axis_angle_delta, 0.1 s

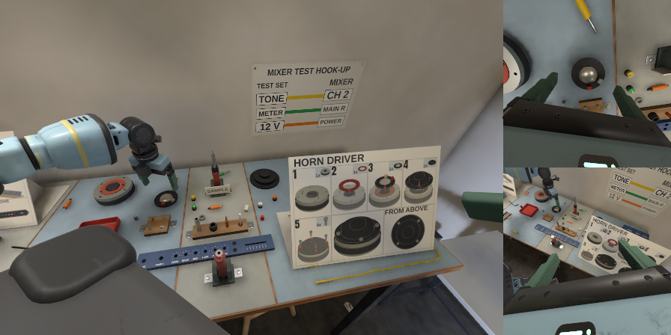R 383 -76 446, 40 69 -61, 92 -29 27, 110. L 432 565 78, 4 2 -100, 28 -96 -1, 104. Base. Head 30 38. Camera 161 43 539, 68 39 -62, 50 -87 0

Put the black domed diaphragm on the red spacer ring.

right position: 0.0 0.0 0.0
left position: 0.0 0.0 -0.1
base: 0.0 0.0 0.0
head: -0.1 0.0
